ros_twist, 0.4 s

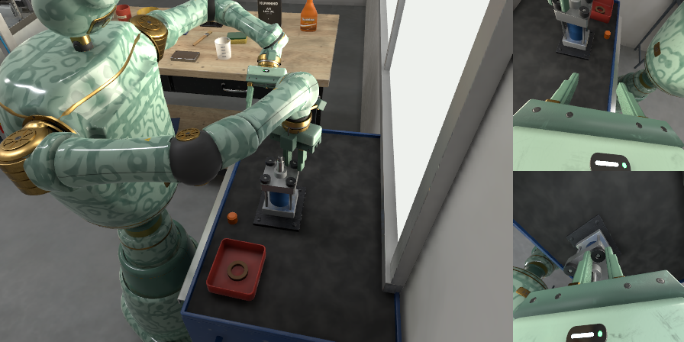R 486 34 142, 0 0 -100, 95 -32 0, 25. L 363 225 152, -1 -77 -64, -100 0 1, 70. Base. Camera 575 -636 795, -19 68 -71, 97 22 -5

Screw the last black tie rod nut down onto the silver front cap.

right_twist: {linear: {x: 0.001, y: 0.001, z: -0.001}, angular: {x: 0.00, y: 0.00, z: 0.26}}
right_gripper: {position: 0.040}
left_twist: {linear: {x: 0.000, y: 0.000, z: 0.000}, angular: {x: 0.00, y: 0.00, z: 0.00}}
left_gripper: {position: 0.070}
cmd_vel: {linear: {x: 0.000, y: 0.000}, angular: {z: 0.000}}
